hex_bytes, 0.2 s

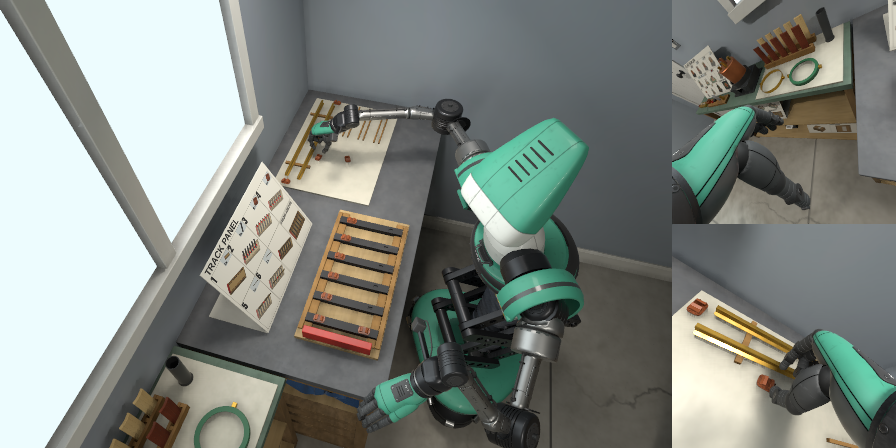R -66 1182 1253, -9 100 3, -90 -10 42, 14, tips 15 26 124, 16 68 125, 6 43 74, -10 41 65, -22 39 59. L 110 1020 278, -1 100 1, 95 1 30, 96, tips 15 12 123, 21 -106 124, 4 -106 125, -13 -107 122, -28 -104 102. Base. Camera 2046, 0 80 60, 100 0 0

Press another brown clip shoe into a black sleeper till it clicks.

7F87F38A98018237BED648008008007F4805800800800800800800800800800800800800800800800800000800800800800800800800800800800800800800800800800800800
